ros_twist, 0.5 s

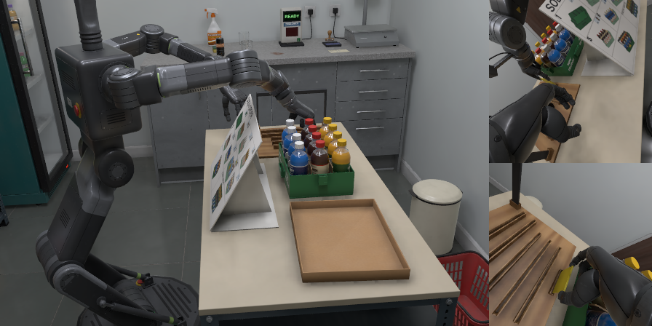R 628 -249 83, -3 5 -100, 87 -50 -5, 36, tips 15 11 125, 15 82 125, 6 44 66, -9 40 59, -21 40 53. L 469 -38 114, 0 0 -100, -26 97 0, 40, tips 15 -19 124, 24 -74 126, 6 -74 125, -10 -41 66, -22 -39 59. Base. Camera -411 -1487 731, 48 76 -43, 83 -55 -4

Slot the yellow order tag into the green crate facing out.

right_twist: {linear: {x: -0.034, y: 0.023, z: 0.086}, angular: {x: 0.00, y: 0.00, z: -0.39}}
right_gripper: {position: 0.022}
right_thumb: {thumb_x: 0.000, thumb_y: 0.000, thumb_z: 0.000}
right_index: {index_x: 0.000, index_y: 0.000, index_z: 0.000}
right_middle: {middle_x: 0.000, middle_y: 0.002, middle_z: -0.005}
right_ring: {ring_x: -0.002, ring_y: 0.003, ring_z: -0.004}
right_little: {little_x: -0.001, little_y: 0.002, little_z: -0.002}
left_twist: {linear: {x: 0.000, y: 0.000, z: 0.000}, angular: {x: 0.00, y: 0.00, z: 0.00}}
left_gripper: {position: 0.040}
left_thumb: {thumb_x: 0.000, thumb_y: 0.000, thumb_z: 0.000}
left_index: {index_x: 0.000, index_y: 0.000, index_z: 0.000}
left_middle: {middle_x: 0.000, middle_y: 0.000, middle_z: 0.000}
left_ring: {ring_x: 0.000, ring_y: 0.000, ring_z: 0.000}
left_little: {little_x: 0.000, little_y: 0.000, little_z: 0.000}
cmd_vel: {linear: {x: 0.000, y: 0.000}, angular: {z: 0.000}}
